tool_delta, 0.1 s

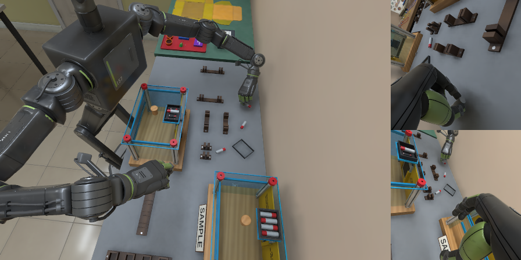R -101 581 205, 6 100 7, 74 -9 67, 64, tips 15 7 124, 23 86 125, 7 86 125, -10 40 66, -21 39 60. L 289 861 755, 20 97 -16, 62 0 79, 1, tips 15 -35 124, 16 -58 125, 7 -44 66, -9 -41 58, -21 -40 53. Base. Camera 892, 2 83 55, 100 -3 0

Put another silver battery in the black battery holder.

R500500500t500500500i500500500m500500500r500500500l500500500 L494486458500503496499t501487496i502512496m500500498r499499499l500499498 B500500500
